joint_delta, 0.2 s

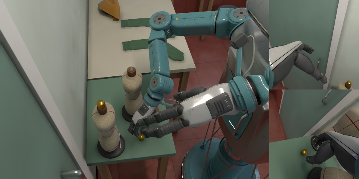R joints 87 29 -100 112 39 -62 66, 479 -29 79, 2 -2 -100, 86 51 0, 47, tips 15 16 124, 24 78 126, 7 78 125. L joints 18 141 32 124 94 -49 122, 463 202 558, 59 -46 -67, -74 -64 -21, 96, tips 15 12 123, 21 -106 124, 4 -106 125. Torso joints 277. Base. Camera 535 466 967, -4 -62 -78, -99 12 -4

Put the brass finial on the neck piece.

R475482501471479494539499t500500500i500500500m500500500 L499500499501498501502500 B500500500
